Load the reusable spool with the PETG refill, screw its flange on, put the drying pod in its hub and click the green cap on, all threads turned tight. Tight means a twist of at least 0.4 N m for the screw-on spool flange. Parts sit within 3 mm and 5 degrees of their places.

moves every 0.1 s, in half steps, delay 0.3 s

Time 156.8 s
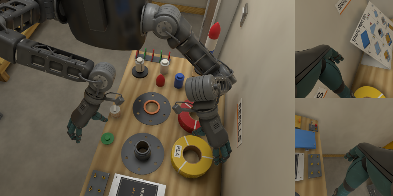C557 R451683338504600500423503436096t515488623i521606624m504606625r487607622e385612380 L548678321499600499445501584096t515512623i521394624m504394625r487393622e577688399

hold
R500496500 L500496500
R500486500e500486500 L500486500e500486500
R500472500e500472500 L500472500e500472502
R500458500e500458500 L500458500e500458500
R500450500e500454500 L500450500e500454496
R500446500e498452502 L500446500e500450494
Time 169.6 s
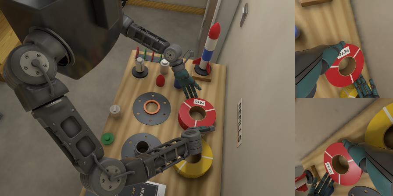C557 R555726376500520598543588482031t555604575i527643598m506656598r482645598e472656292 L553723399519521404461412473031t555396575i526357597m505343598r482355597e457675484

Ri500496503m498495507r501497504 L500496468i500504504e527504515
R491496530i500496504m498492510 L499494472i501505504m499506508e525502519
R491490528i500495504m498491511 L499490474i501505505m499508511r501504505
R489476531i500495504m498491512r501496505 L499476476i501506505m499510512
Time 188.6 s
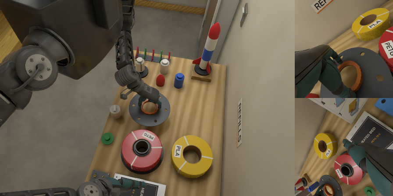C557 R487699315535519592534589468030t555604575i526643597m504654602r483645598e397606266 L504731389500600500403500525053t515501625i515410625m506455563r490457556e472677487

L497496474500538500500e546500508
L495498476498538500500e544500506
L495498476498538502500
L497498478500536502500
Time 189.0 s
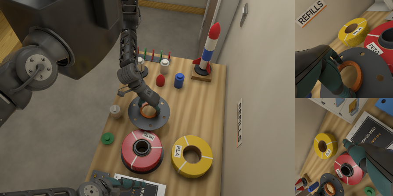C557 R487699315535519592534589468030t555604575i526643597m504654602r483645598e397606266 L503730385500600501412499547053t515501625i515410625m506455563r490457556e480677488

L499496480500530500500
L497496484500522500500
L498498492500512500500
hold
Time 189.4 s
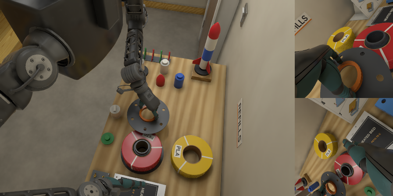C557 R487699315535519592534589468030t555604575i526643597m504654602r483645598e397606266 L502730380500600501426499568053t515501625i515410625m506455563r490457556e488677489

hold
hold
L497498482498498500500
L492498462496496496500
L483498437494494494500
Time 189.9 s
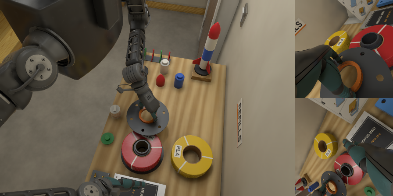C557 R487699315535519592534589468030t555604575i526643597m504654602r483645598e397606266 L502730379500600501430499571053t515501625i515410625m506455563r490457556e489677488

L478498423492490492500
L478498415492490490500e466526420
L478498415492490490500e470520419
L478496417492490490500e472516419
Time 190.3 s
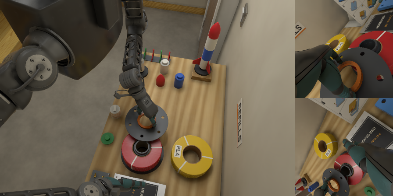C557 R487699315535519592534589468030t555604575i526643597m504654602r483645598e397606266 L499730368503600497427505568053t515501625i515410625m506455563r490457556e484682478

L478496421494490492500e472510423
L485500437496494494500
L492504454496496498500
L495508476
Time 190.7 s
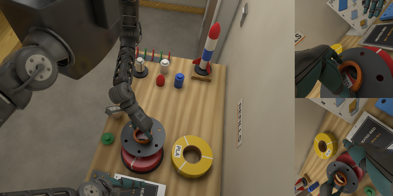C557 R487699315535519592534589468030t555604575i526643597m504654602r483645598e397606266 L495729351510599492423513562053t515501625i515410625m506455563r490457556e478685462

L499510486
L504510492
L508508494
L510506494502500504500
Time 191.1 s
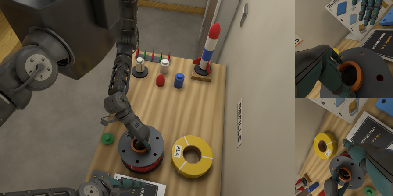C557 R487699315535519592534589468030t555604575i526643597m504654602r483645598e397606266 L494731344511599491422515560053t515501625i515410625m506455563r490457556e476686455

L510506494506500508500
L508506494511500513500
L508508494513500515500
L506508496509500512500
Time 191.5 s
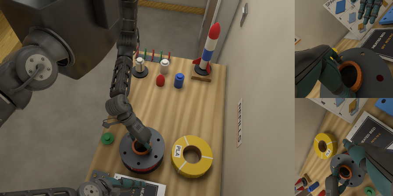C557 R487699315535519592534589468030t555604575i526643597m504654602r483645598e397606266 L496732343509599493421511561053t515501625i515410625m506455563r490457556e477686453

L502506498504500506500
L500504500
Lt503466499i502532496
hold
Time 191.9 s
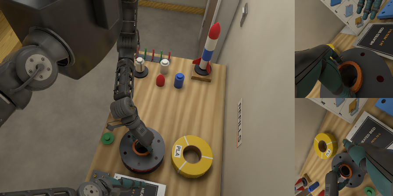C557 R487699315535519592534589468030t555604575i526643597m504654602r483645598e397606266 L496734342501600499421501561054t514502625i515411625m506455563r490457556e477686450

hold
L502504500500524500500
L500504498500552500500e561504527
L500504498500580500500
L500504498500598500500
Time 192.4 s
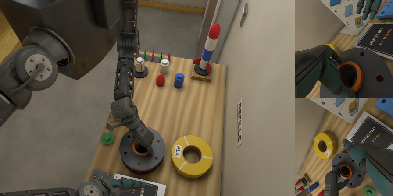C557 R487699315535519592534589468030t555604575i526643597m504654602r483645598e397606266 L496734342501600499425501566054t515502625i513411625m506455563r490457556e479686451

L498504500500608500500
L498504500500608500500t500474501i504524499e652460497
L500504500500592502500t499491501i501508500
L502502502498570502500t500501500i500499500
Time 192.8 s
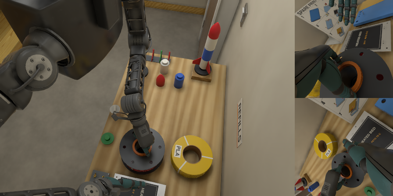C557 R487699315535519592534589468030t555604575i526643597m504654602r483645598e397606266 L496734342501600499469501595054t517502625i513411625m506455563r490457556e501684456

L502494510490540504500t499503500i498497500
L507486516480516507500t499505500i499495500
L513488517474504509500t499508498i501484497m500501505r500502504
L522494507474502509500t499506498i502485497m500502507r500503506
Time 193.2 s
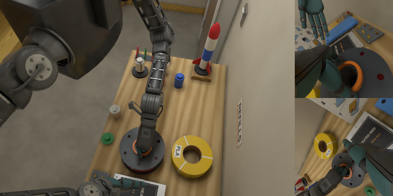C557 R487699314535519592534588468030t555604575i526643597m504654602r483645598e397606266 L495734342499600496529504596057t517504625i513408625m506455563r490457556e522677454

L537500484482502507500i502491499m500501509r500502508
L548504460492504502500m500500506
L545506430498504500500i501502501m500499504r500500504
L529506406500506500500
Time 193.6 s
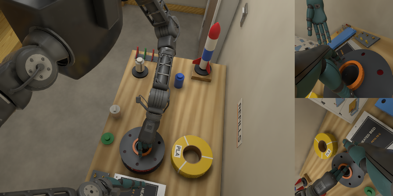C557 R487699315535519592534589468030t555604575i526643597m504654602r483645598e397606266 L499732342493598480531521593072t517512623i514392623m506457570r490460561e525674461

L495506398500506500500t498496501
L461506402500506500500t499495502m500500501r500500501
L424506424498506500500
L401504451498504500500t503495502
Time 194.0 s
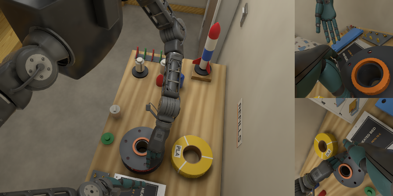C557 R487699315535519592534589468030t555604575i526643597m504654602r483645598e397606266 L506732328493598480534521592075t515515622i515394624m506456573r490460565e529672443

L389504491498504502500t504495502
L391506525500504502500t505496501
L407506563500506500500t505497501
L432508589500506500500t506498501
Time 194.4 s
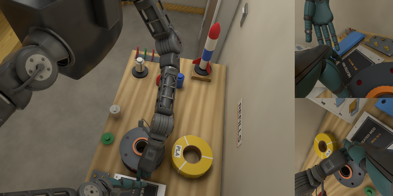C557 R487699314535520592534588468030t555604575i526643597m504654602r482645597e397606266 L489732314492598481537521590071t512512623i515395624m506456574r490460566e520675432

L471508606t505499500
L503508608500504502500t505500500
L541508598500506502500t506500500
L570508579500506502500t506502499
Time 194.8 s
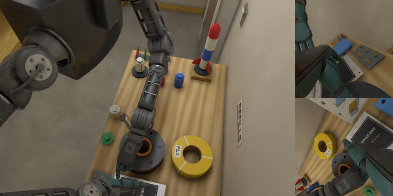C557 R487699314535519592534589468030t555604575i526643597m504654602r482645597e397606266 L475732329492598481541521589069t513510623i515395624m506456574r490460566e516679445

L594508543500504500500t506503499
L603508509500504500500t504502499
L597508469500506502500t502502500
L581508440500506502500t500501500
